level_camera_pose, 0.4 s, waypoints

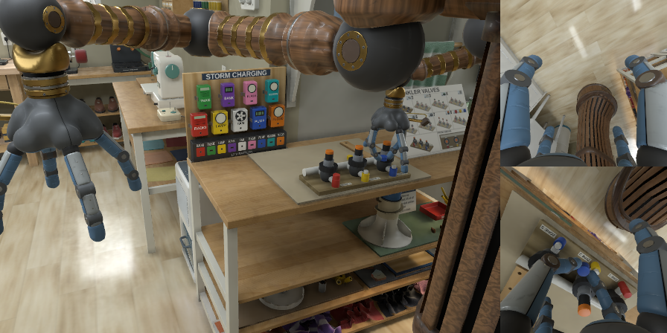R 478 516 1250, 0 100 0, -97 0 -26, 20, tips 0 -18 178, 116 0 177, 0 21 178, -123 0 175. L -293 312 550, 0 100 0, -65 0 76, 195, tips 0 110 179, 110 0 179, 0 -110 179, -110 0 179. Camera 639, 0 41 91, 100 0 0
R619629563500600500403500474020t500500500i500500500m500500500r500500500 L427578388500600500435500576195t500500500i500500500m500500500r500500500

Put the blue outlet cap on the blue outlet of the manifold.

R633634570501600501406501467005t500507496m500489494r493500495
